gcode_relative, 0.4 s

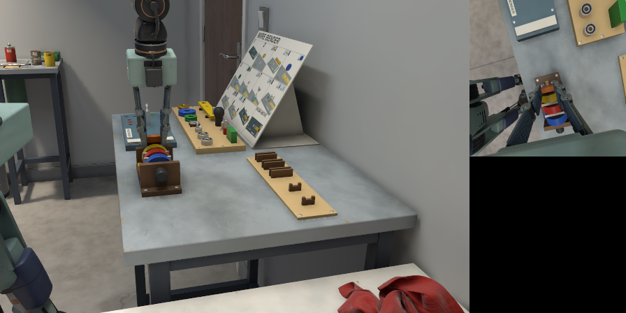R 359 157 91, -3 16 -99, 98 20 0, 29. Base. Camera 470 -800 392, 7 94 -35, 100 -7 2

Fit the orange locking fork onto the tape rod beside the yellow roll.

G91 G1 X0.0 Y0.3 Z0.4 A0.0 B0.0 C0.0 S48.3
